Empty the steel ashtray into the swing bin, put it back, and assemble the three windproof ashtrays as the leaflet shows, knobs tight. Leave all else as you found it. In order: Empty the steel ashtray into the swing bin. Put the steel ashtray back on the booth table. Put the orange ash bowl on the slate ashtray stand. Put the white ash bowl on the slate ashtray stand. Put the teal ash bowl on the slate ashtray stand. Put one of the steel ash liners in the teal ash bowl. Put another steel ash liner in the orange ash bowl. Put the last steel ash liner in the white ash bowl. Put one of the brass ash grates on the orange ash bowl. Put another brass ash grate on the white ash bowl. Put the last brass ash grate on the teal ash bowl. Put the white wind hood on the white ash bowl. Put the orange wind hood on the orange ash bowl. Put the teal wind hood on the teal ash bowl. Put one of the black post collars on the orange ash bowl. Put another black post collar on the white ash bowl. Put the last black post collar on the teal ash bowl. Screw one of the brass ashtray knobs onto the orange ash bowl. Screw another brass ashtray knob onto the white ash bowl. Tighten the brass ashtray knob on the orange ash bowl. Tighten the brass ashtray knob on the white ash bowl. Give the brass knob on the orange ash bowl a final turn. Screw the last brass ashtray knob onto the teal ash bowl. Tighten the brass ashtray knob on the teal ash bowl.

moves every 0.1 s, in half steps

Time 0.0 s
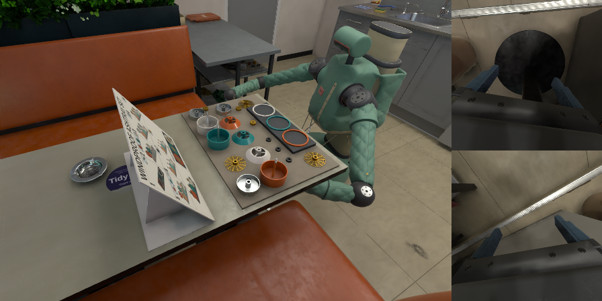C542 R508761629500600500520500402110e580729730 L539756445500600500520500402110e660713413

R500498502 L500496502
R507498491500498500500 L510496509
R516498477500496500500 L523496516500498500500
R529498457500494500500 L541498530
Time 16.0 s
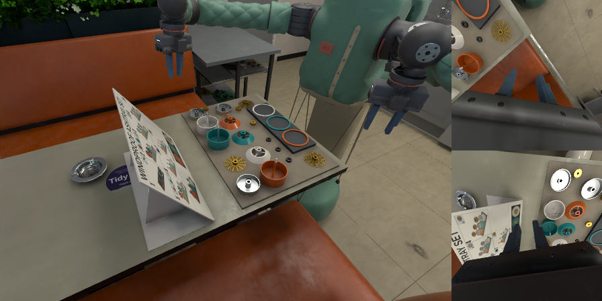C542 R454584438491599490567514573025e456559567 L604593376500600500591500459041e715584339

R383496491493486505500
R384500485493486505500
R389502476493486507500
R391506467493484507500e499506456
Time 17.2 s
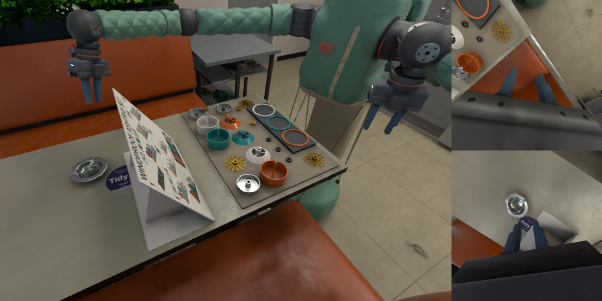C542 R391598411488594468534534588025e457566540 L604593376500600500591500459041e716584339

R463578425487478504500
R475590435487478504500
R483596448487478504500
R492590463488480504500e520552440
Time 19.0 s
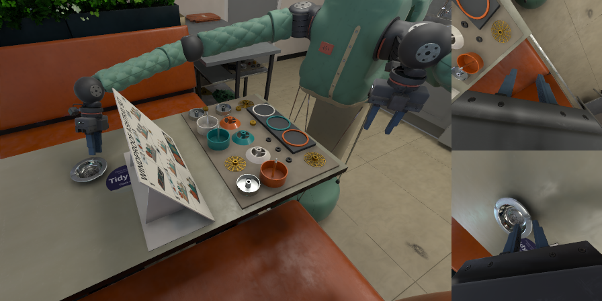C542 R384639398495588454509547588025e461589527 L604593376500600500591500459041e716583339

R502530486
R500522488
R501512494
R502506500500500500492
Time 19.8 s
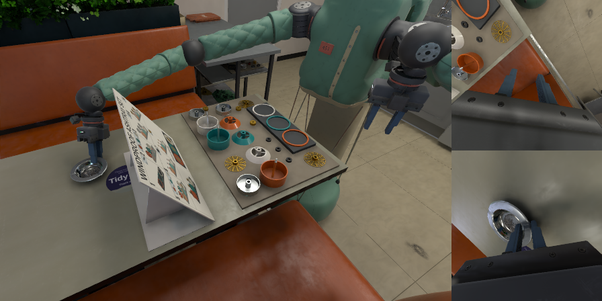C542 R384646395495588453509547588019e463592523 L604593376500600500591500459041e716583339

hold
R501504504500500500490
R501504504500500500490
R501504504502500500491
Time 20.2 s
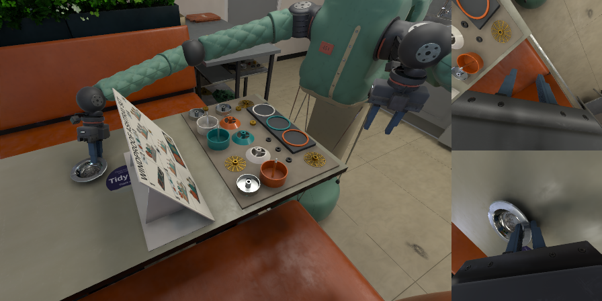C542 R384646395495588453509548587018e463592523 L604593376500600500591500459041e716583339

R501504504502500500500
R502496502496500501500
R501480496484500501500
R501468492472500503500e499516516
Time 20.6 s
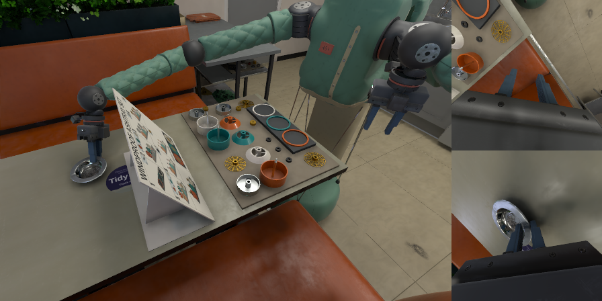C542 R384644394495584446508555583017e462593526 L604593376500600500591500459041e715583339

R501466492468500501500
R499472494468500501492
R501478492468500501493
R501476492470500503494
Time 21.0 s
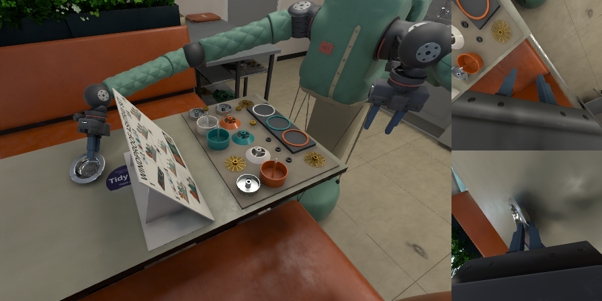C542 R384639392493571430507570571011e462598534 L604593376500600500591500459041e716583339

R501470492468500503495
R501456494468500501495
R500450500468500501495
R500454502474500502500
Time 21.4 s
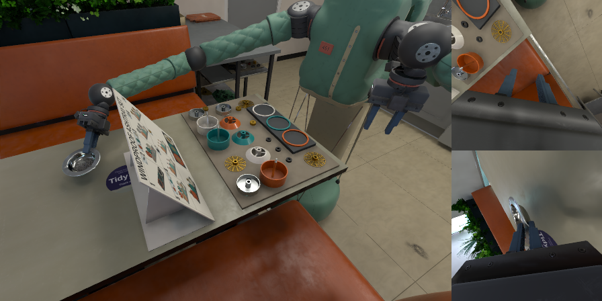C542 R383632390492554416506584554010e463605539 L604593376500600500591500459041e716583339

R500474502
R502492500496500501500
R502496502498500500500
hold
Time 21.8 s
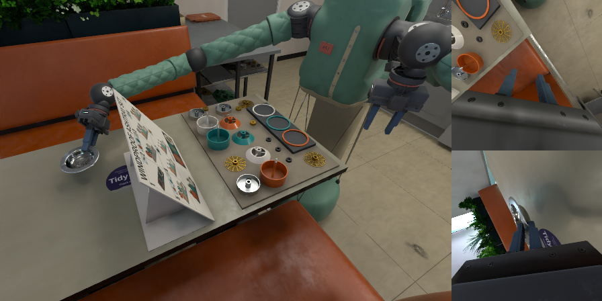C542 R383629390492549413505587548010e463607541 L604593376500600500591500459041e716583339

R501494504
hold
hold
R502494502
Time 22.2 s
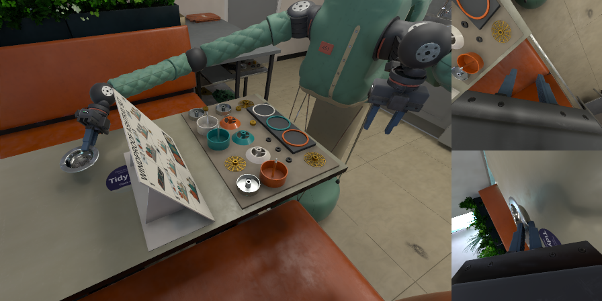C542 R383629390492548413505587548010e463607541 L604593376500600500591500459041e716583339

hold
hold
hold
R500480514498502500500e497490496
R499464531498506500500e493486519
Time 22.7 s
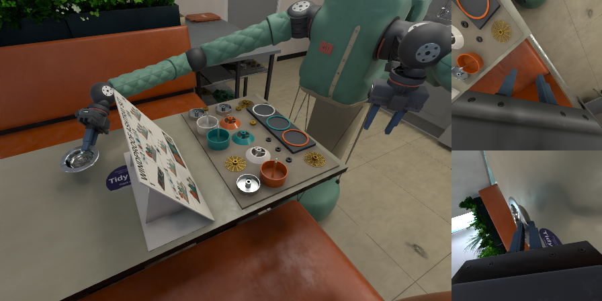C542 R384628390491548413505588548010e463606542 L604593376500600500591500459041e716583339

R496460560498510500500e490488550
R498476584498514500500
R497488604496516501500
R500498611496518501500
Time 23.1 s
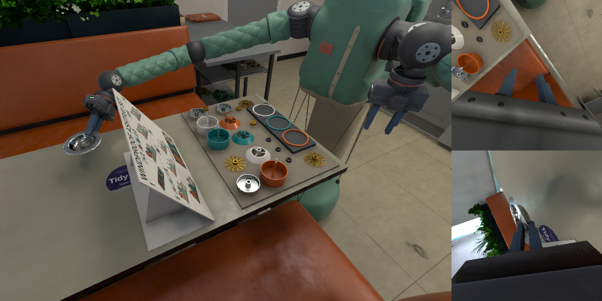C542 R383623406482547413509588546010e461604561 L604593376500600500591500459041e716583339

R502504613498518500500
R504506613498520500500e507488602
R508508610498520500500
R512514610498520500500
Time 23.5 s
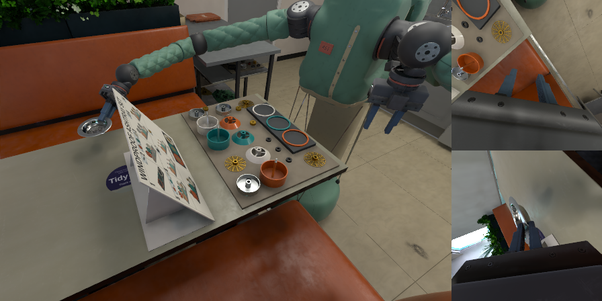C542 R384624428470545416515589543010e463601585 L604593376500600500591500459041e716583339

R518518609500518500500
R522516608500518500500
R525514603500518498500
R528518607500520500500
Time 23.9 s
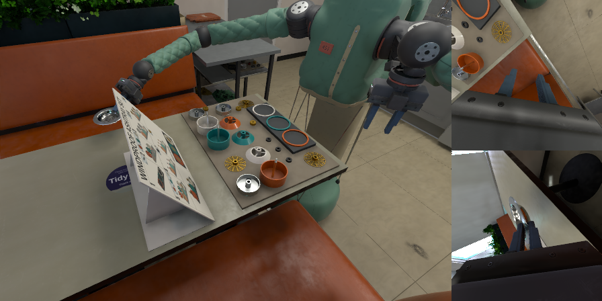C542 R389628450459545421521589540010e469598607 L604593377500600500591500459041e716583339

R534520606500518500500
R537524601500518500500
R543530598500516500500
R546534592500516500500
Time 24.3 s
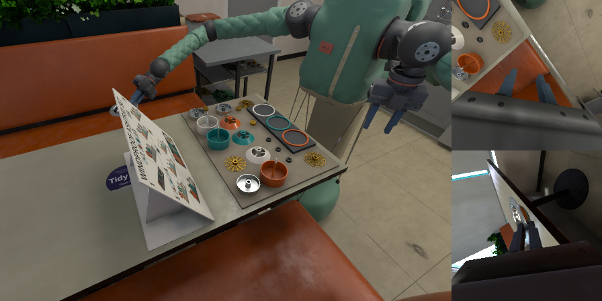C542 R395633469450545426526589537010e478595626 L604593377500600500591500459041e715583339

R551542589500514500500
R554548580500512500500
R558556571500510500500
R561564565500508500500
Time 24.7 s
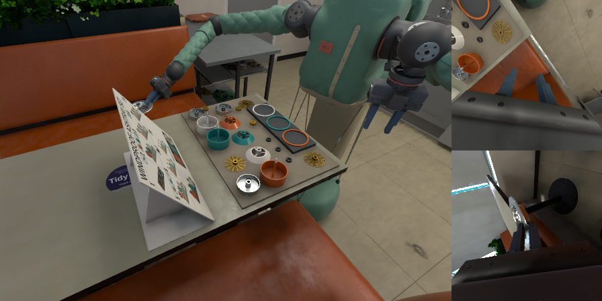C542 R407644488443545432529589535010e487591640 L604593377500600500591500459041e715583339

R562570555500506500500
R562574546500504500500
R565578540
R567580536500502500500
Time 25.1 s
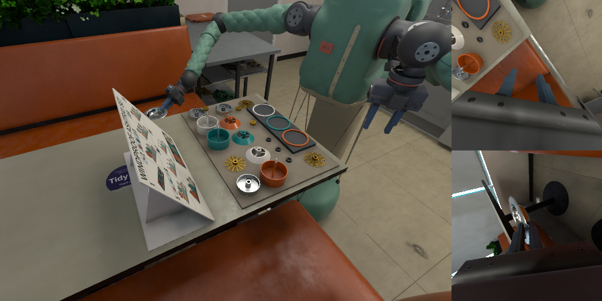C542 R420660498441546434531589534010e493591646 L604593377500600500591500459041e715584339

R570580531
R570578529
R571576527e515530508
R573574526500498500500e517532507
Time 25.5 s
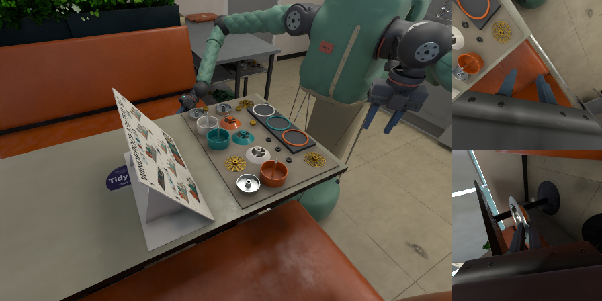C542 R435677504440546434531589534010e497595649 L604593377500600500591500459041e715584339

R577572526
R580570527
R586564530
R588556532500498500500
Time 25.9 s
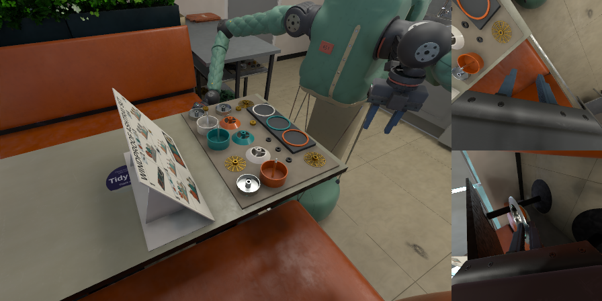C542 R451692509441546433531589534010e502602652 L604593377500600500591500459041e715584339

R591548536
R593540537
R596526543
R597516547502502500500
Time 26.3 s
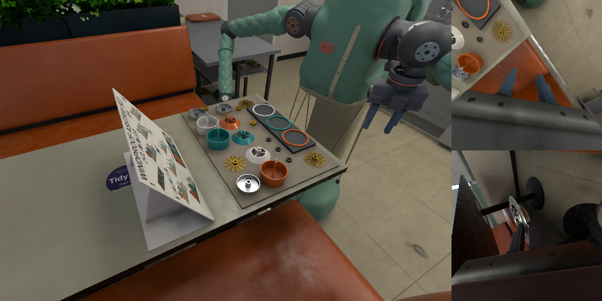C542 R470701516441546433531589534010e507603656 L604593377500600500591500459041e715584339

R600506550e507476515
R596500551500502500500e504474512
R596494553500502500500
R596490555500504500500
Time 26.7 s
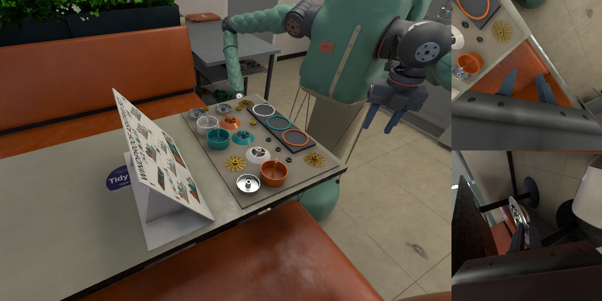C542 R490701526441546434531589534010e508597659 L604593376500600500591500459041e715584339

R595490557
R593490558500504500500
R595496559502504500500
R593504560502504498500
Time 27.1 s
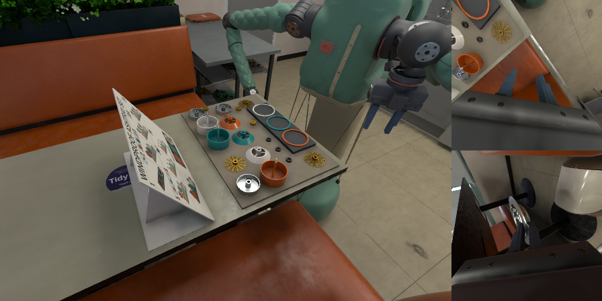C542 R510700538439547437533588534010e510592662 L604593376500600500591500459041e715584339

R588518556502504498500
R582534553502504498500
R561548541
R539552526502502498500
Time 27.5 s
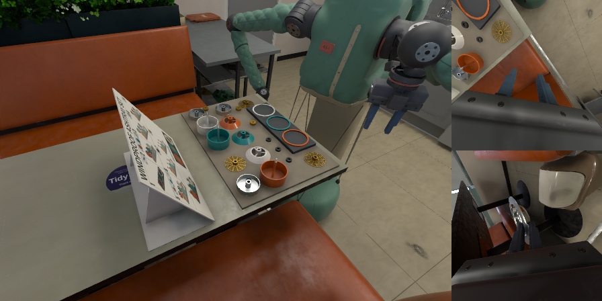C542 R526707548438549438535587534010e516597665 L604593376500600500591500459041e715584339

R523548515
R513540508502500500500
R507524503502500500500
hold
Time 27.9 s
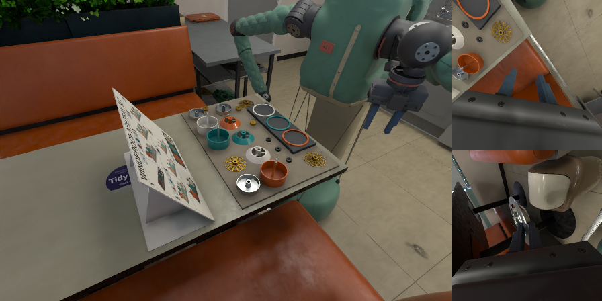C542 R530715550438550439536587535010e522604667 L604593376500600500591500459041e715584339

hold
hold
hold
hold
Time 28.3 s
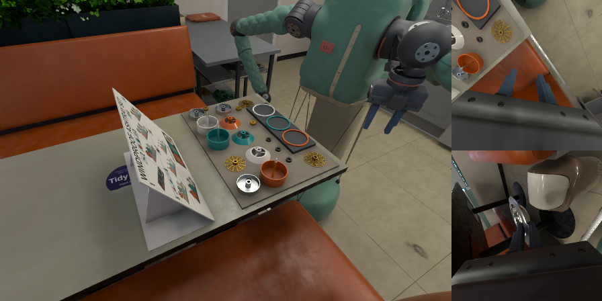C542 R530715550438550440536586535010e522604667 L604593376500600500591500459041e715584339

hold
hold
hold
R500500500
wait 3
R505514505505496507500
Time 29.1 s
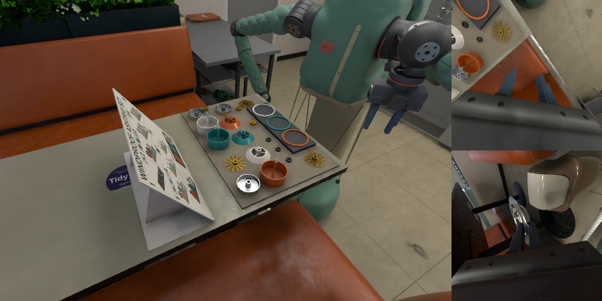C542 R530716550438550440536586535010e522604667 L604593376500600500591500459041e715584339

R510534511512490512500
R512552514519484517500
R511558514523482518500
R506562513528480520500
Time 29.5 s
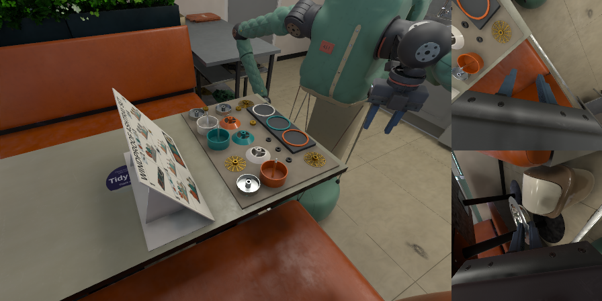C542 R531724552439551440525585546010e526610667 L604593376500600500591500459041e715584339

R502560510530480519500
R497556509529480517500
R495554507529480515500
R484554501531480513500
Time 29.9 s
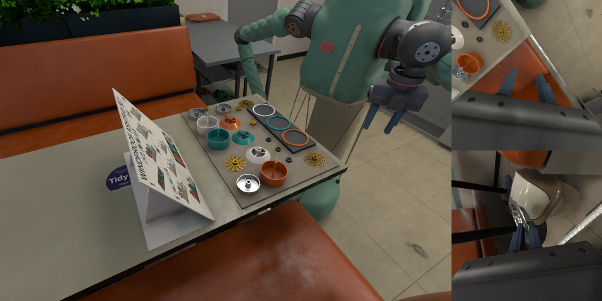C542 R531736554440556442507575565010e529617666 L604593376500600500591500459041e715584339

R472552492532480509500
R454546481532478507500e474518476
R445540477530478507500e469516473
R450528478526476512500
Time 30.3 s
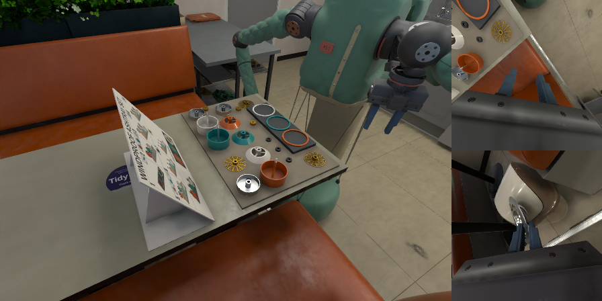C542 R523748551446565447489557582010e525621662 L604593376500600500591500459041e715584339

R459516483523476518500
R467508487522474521500
R474502488522474521500
R476498490520474521500
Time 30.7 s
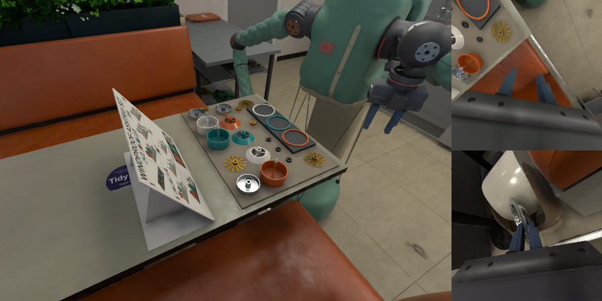C542 R516751548446567449470542586010e522622658 L604593376500600500591500459041e715584339

R478496491518474521500
R483496495518474523500
R485494494518474525500
R491494495516476526500
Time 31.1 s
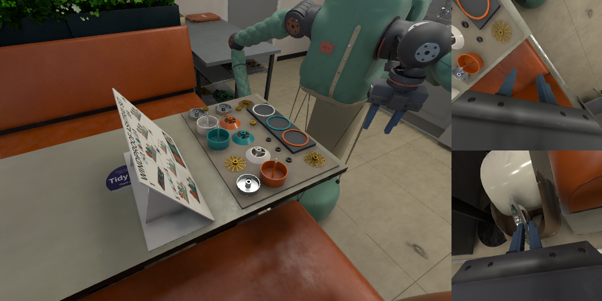C542 R511751546445566448446521582010e519622657 L604593376500600500591500459041e715584339

R493494495514476526500
R495494495514476526500
R495494497516476526500
R498494498517476528500
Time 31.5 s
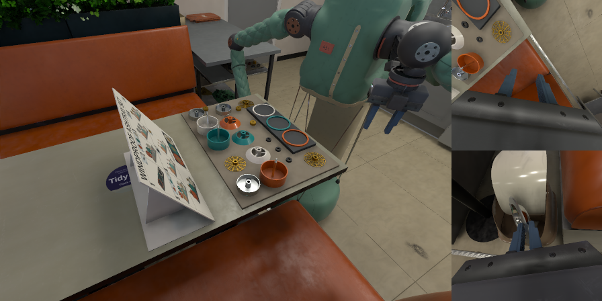C542 R509750545443562446431500572010e518622656 L604593376500600500591500459041e715584339

R498494498517476528500
R497494496517478528500
R495492495516478526500
R497492494518478525500
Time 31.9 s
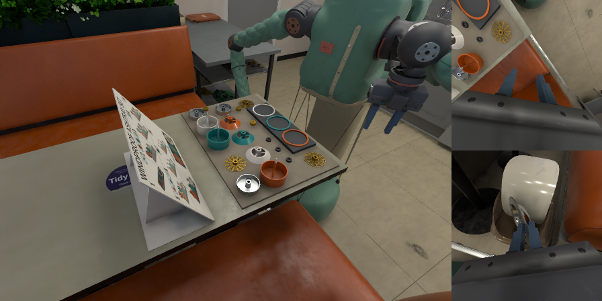C542 R509749544441558444422477558010e518623655 L604593376500600500591500459041e715584339

R497492494518478525500
R499492494520478525500
R499492494518478525500
R501492494518478525500
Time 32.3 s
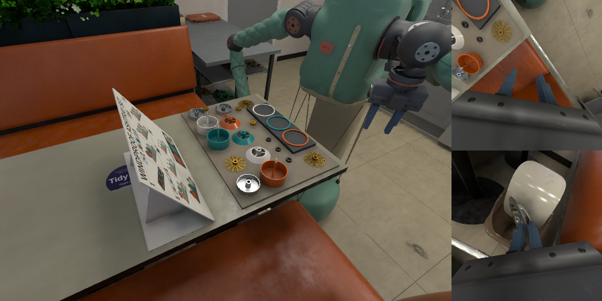C542 R508748543440555442420456541010e517623654 L604593376500600500591500459041e715584339

R503492495521478527500
R503492495521480527500
R505494495518480525500
R506494497516484522500
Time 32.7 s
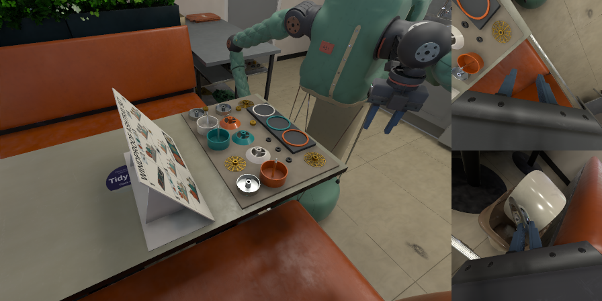C542 R509747542439553441425437521010e516624654 L604593376500600500591500459041e715584339

R504494499513488518500
R504496499506492511500
R502498500
R500498500500500500500
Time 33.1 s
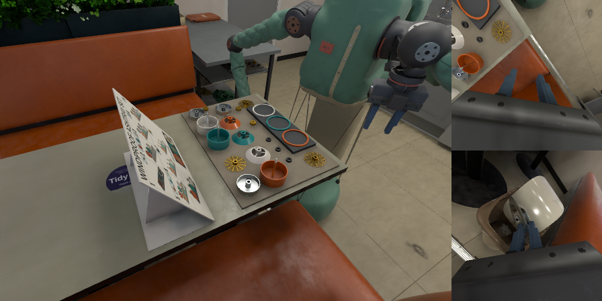C542 R509747542438551440430430512010e516624653 L604593376500600500591500459041e715584339

hold
hold
hold
hold
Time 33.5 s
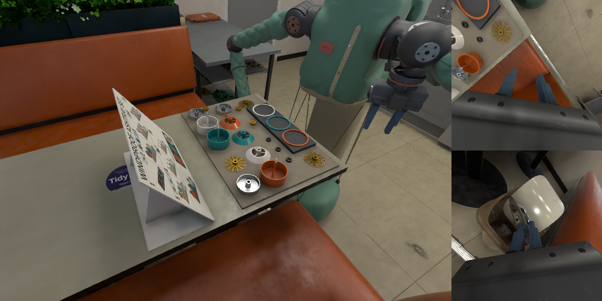C542 R509747542438552441430430512010e516624653 L604593376500600500591500459041e715584339

hold
hold
hold
hold
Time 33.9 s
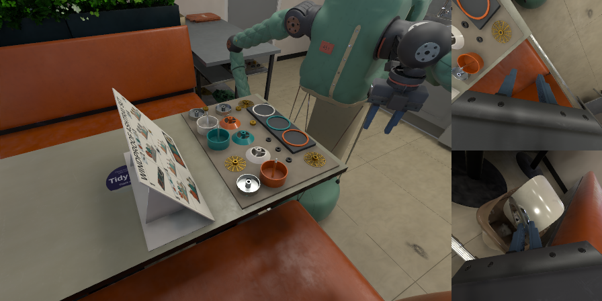C542 R509747542438552441430430512010e516624653 L604593376500600500591500459041e715584339

R500498502495504495500
R501498504490510487500
R501496508485516480500
R503496508482520475500
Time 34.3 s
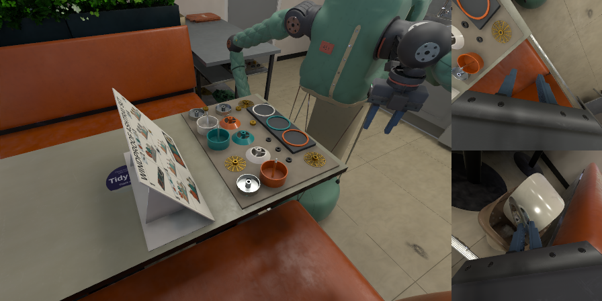C542 R509747542438552441426435519010e516624654 L604593376500600500591500459041e715584339

R506494509479520473500e494490501
R510492511479522473500
R512488514480522475500
R519486515480522475500
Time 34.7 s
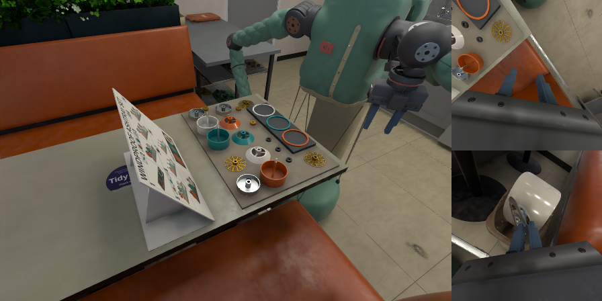C542 R511746545440556443420457542010e516621655 L604593376500600500591500459041e715584339

R519482515478522475500
R521478517478522475500
R523476516478522477500
R525472516478522477500
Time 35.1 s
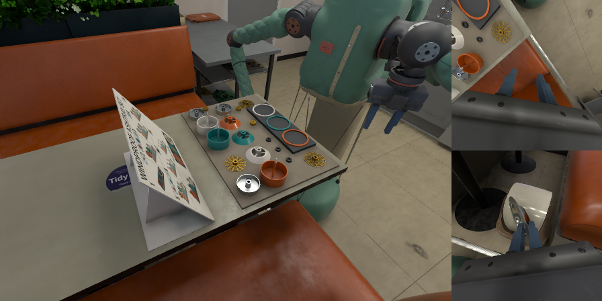C542 R514742547441557443422476557010e516617657 L604593376500600500591500459041e715584339

R523470516478522477500
R521466515478522477500
R520462513476524478500
R520456511476522478500
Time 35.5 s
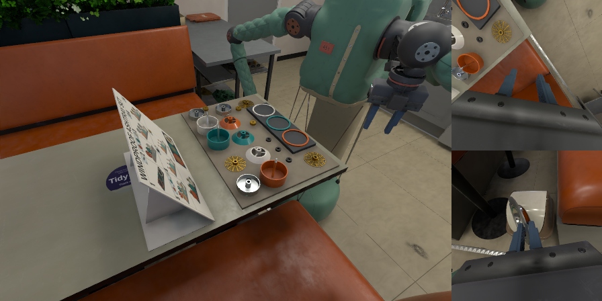C542 R519735550441557443432502573010e516612660 L604593376500600500591500459041e715584339

R520446511474522478500
R520438509474522480500
R520432509473522482500
R517424507473522482500
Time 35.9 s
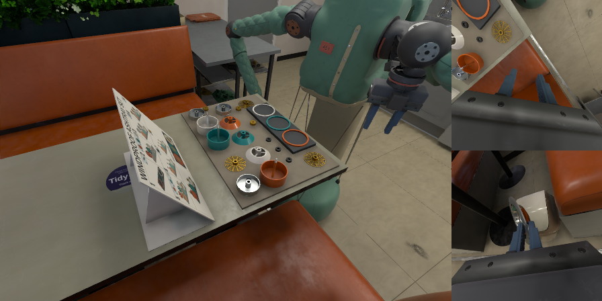C542 R523723552440555442446525580010e514604662 L604593376500600500591500459041e715584339

R511418504472522480500
R501414496470520481500
R479418483470520481500
R456430467472518480500
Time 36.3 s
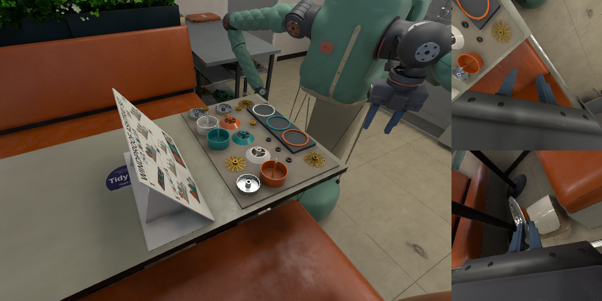C542 R523707552439552441464548580010e509592661 L604593376500600500591500459041e715584339

R435448450472516478500
R423468442472516478500
R419488438472516478500
R415498437472516476500
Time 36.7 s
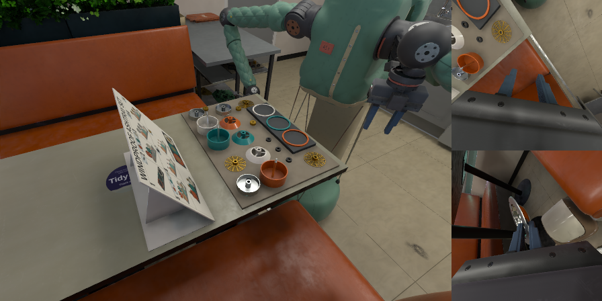C542 R508700541439549438482568571010e504587659 L604593376500600500591500459041e715584339

R415506437471516474500
R415508439473516474500
R415506439473516474500
R413504441475516474500
